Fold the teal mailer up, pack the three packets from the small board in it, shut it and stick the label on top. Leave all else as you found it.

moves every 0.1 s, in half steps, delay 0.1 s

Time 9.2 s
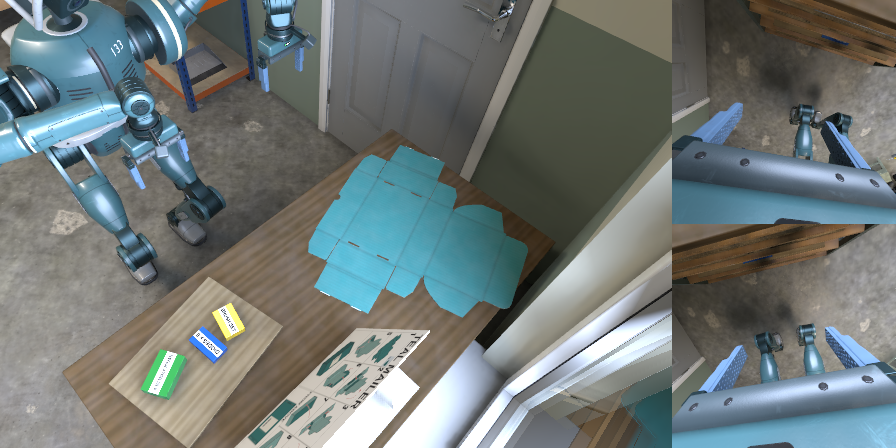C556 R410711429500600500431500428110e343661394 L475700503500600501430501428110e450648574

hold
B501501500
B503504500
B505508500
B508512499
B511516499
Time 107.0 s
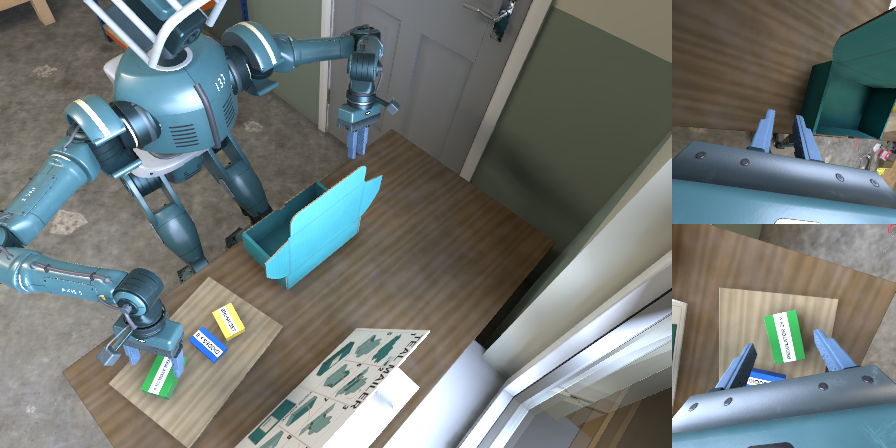C556 R422731322493596473404500526080e355687358 L524715451500593464430474433026e532696539

R502500500
hold
R500502500
R500518500
R502534498
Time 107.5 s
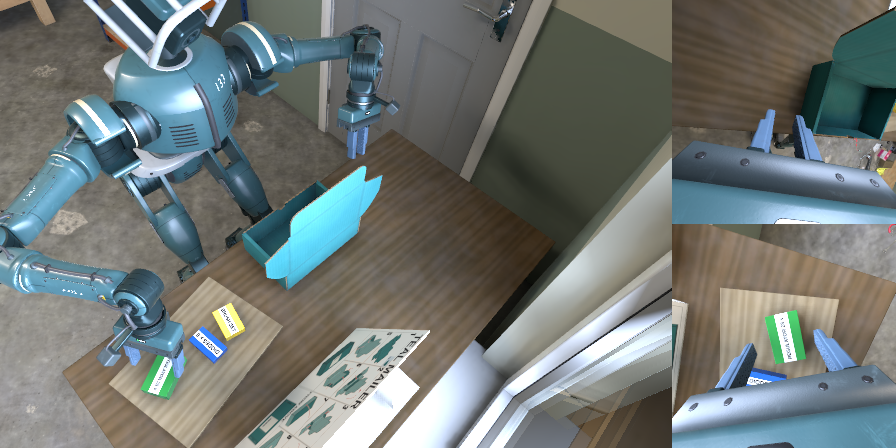C556 R422732322493596474404500526080e355687358 L524715452500593464430474433026e532696539

R502544498
R502548500
R500542500e500508502
R500534500e500502500
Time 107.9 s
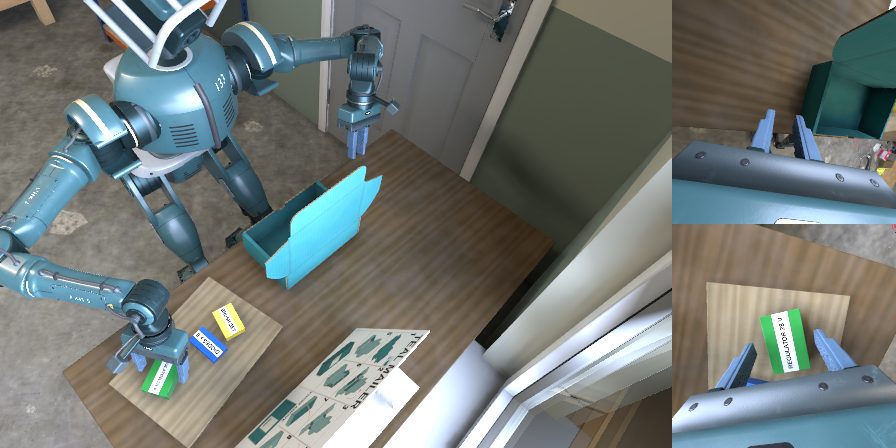C556 R423742321493596474403500526080e355690358 L524715451500593464430474433026e532696539

R500518500
hold
hold
R500500500500500500487
hold
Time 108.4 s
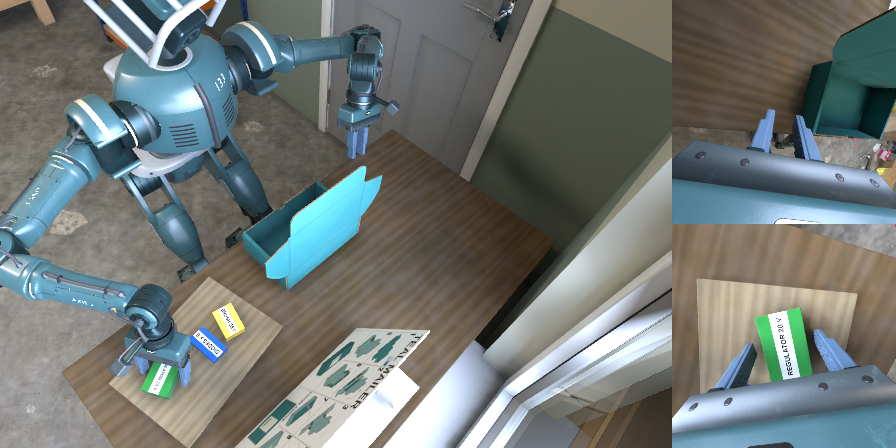C556 R423745321493596473403500526080e355690358 L524715451500593464430474433026e532696539

hold
hold
R500500500500500500488
hold
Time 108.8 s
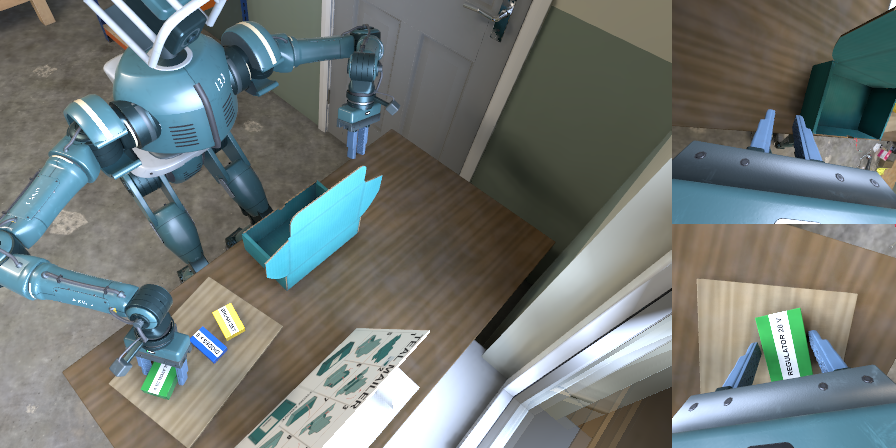C556 R423745321493596473404500526063e355690358 L524715451500593464430474433026e532696539

hold
hold
R500500500500500500487
hold
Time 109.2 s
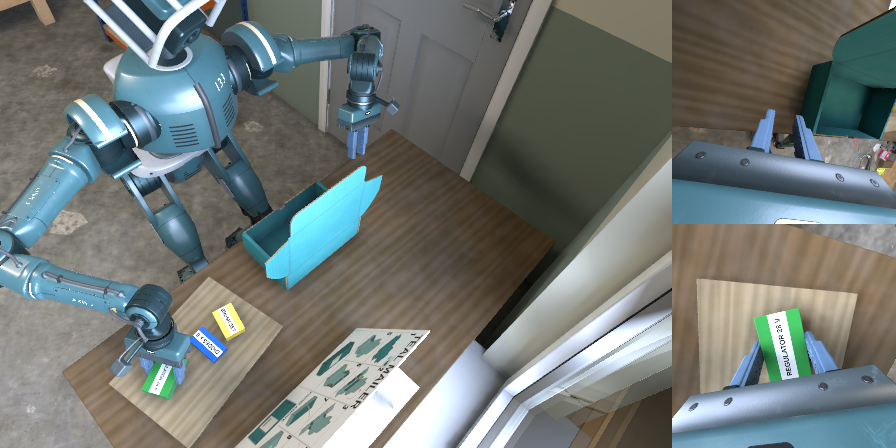C556 R423745321493596473404500526055e355690358 L524715451500593464430474433026e532696539

hold
hold
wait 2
R500484500
R500464500
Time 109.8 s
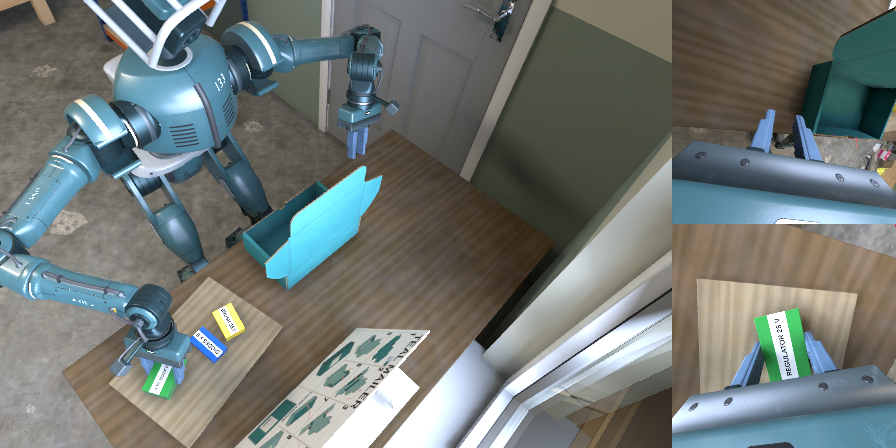C556 R423743321493596473404500526053e355690358 L524715451500593464430474433026e532696539

R500444500
R502434502
R509434514
R515440527500498500500
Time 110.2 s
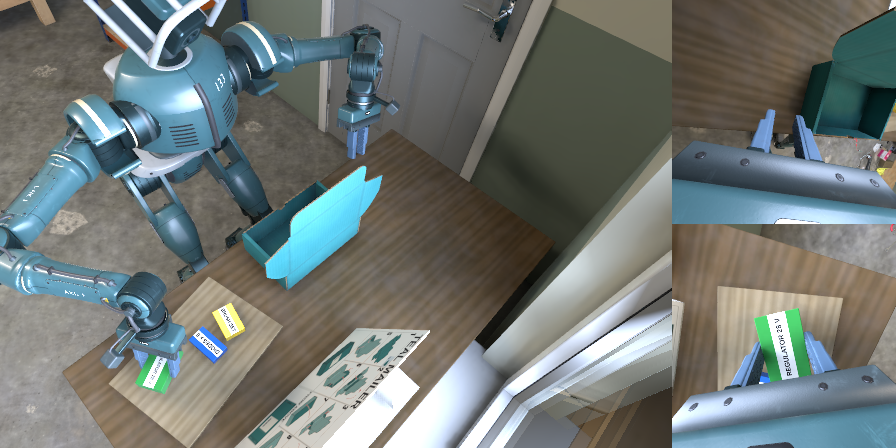C556 R424730323493596473404500526053e356686358 L524715451500593464430474433026e532696539

R521456533500486500500
R525474535500476500500
R528486541500470500500
R532492549500470500500e510490498
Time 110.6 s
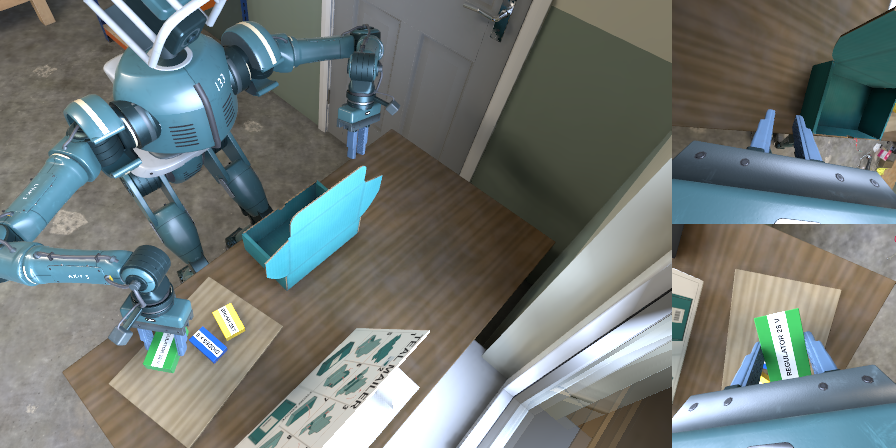C556 R429723331497596472401500511053e357684357 L524715451500593464430474433026e532696539

R534496555500470500500e510490498
R536496558500470500500
R538498558500470500500
R538498558500470500500
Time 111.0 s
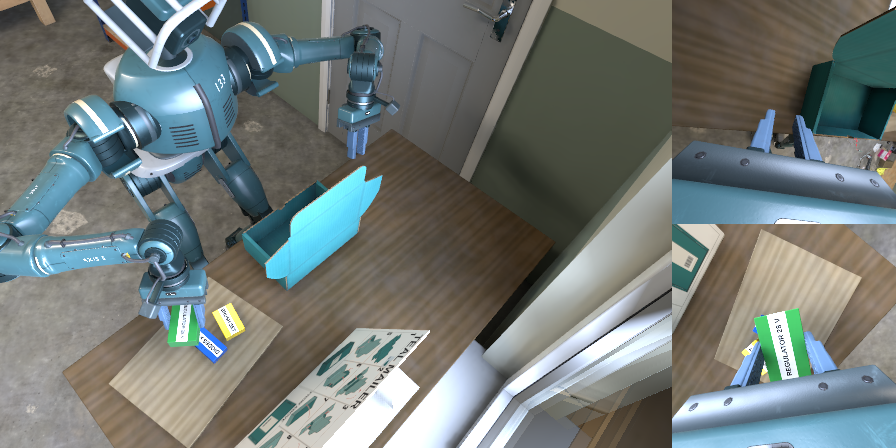C556 R437722343504596472401500488053e361683357 L524715451500593464430474433026e532696539

R538498560502468500500
R538498560502468500500
R538498560500470500500
R538498560500470500500e536488497
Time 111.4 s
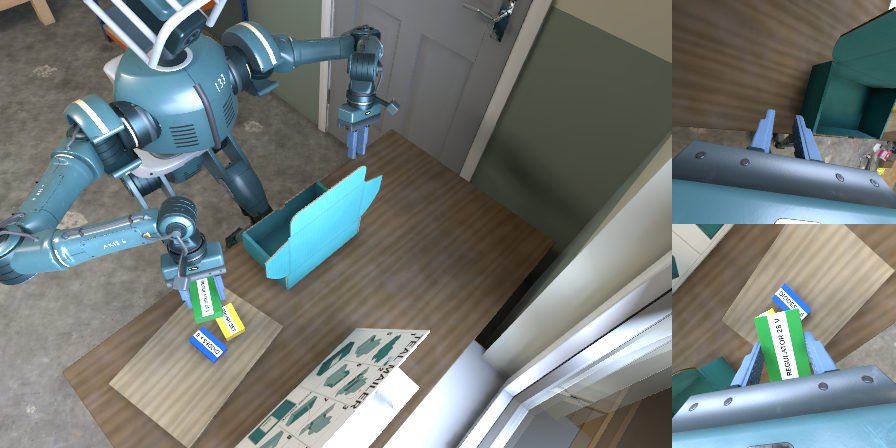C556 R445722356510596474407500464053e367683355 L524715451500593464430474433026e532696539

R538498558500470500500
R536498558500470500500
R538498558500470500500
R540498558500470500500
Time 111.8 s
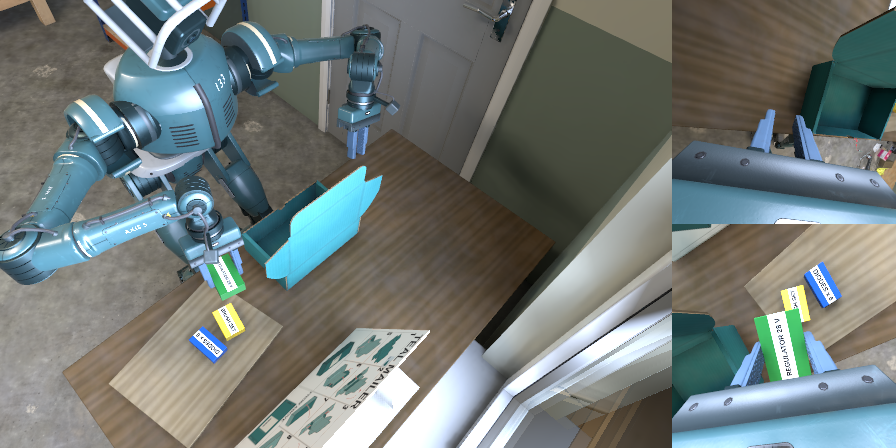C556 R453722369515596477417500444053e376681355 L524715451500593464430474433026e532696539

R542498558500472500500
R546500556500478500500
R554502560502488500500e570490509
R563502567e583486515
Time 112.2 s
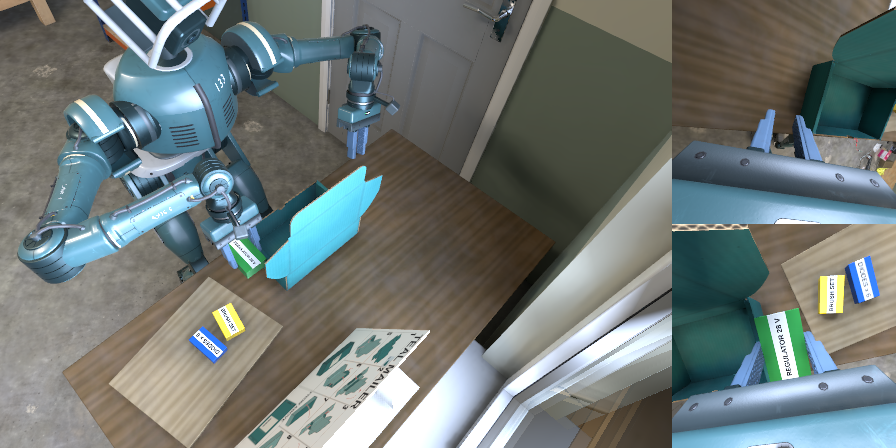C556 R464722382519596480427500431053e389679356 L524715451500593464430474433026e532696539

R571502571e593484524
R575504569e597490532
R573504565
R566504559
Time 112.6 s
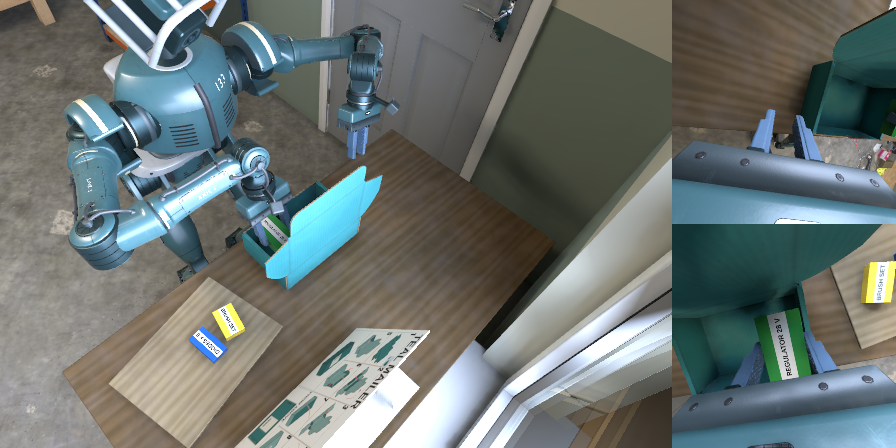C556 R480723397518596480428500431053e410677363 L524715451500593464430474433026e532696539

R554502548
R542502538
R529502527 L500500500
R519500517
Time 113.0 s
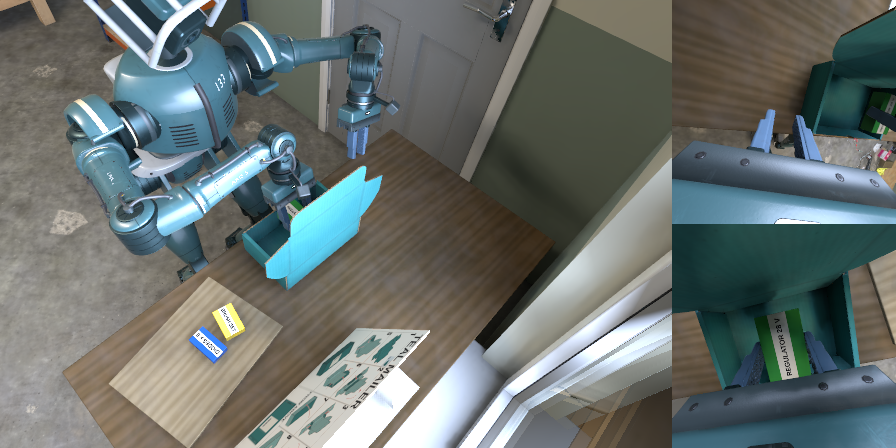C556 R490723406519596480428500431053e422677369 L524715451500593464430474433026e532696539

R510500508
hold
hold
hold
R500518498
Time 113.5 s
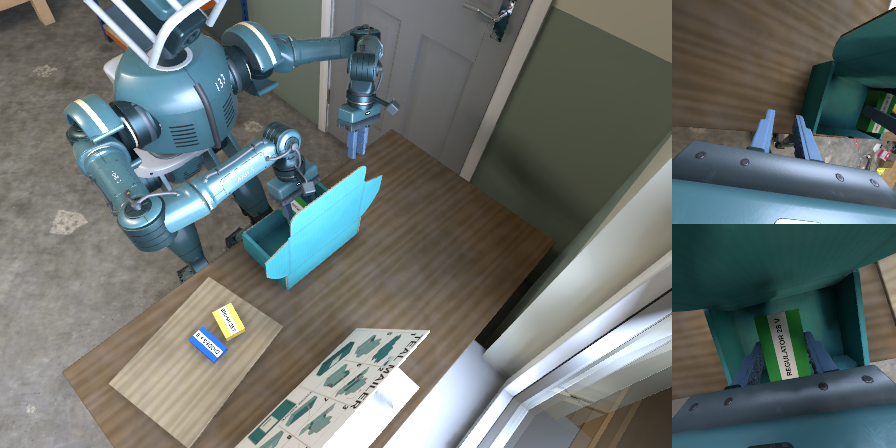C556 R491723407519596480428500431053e423677370 L524715451500593464430474433026e532696539

R502540498
R504560498
R504570498e506530500
R504566498e504526500
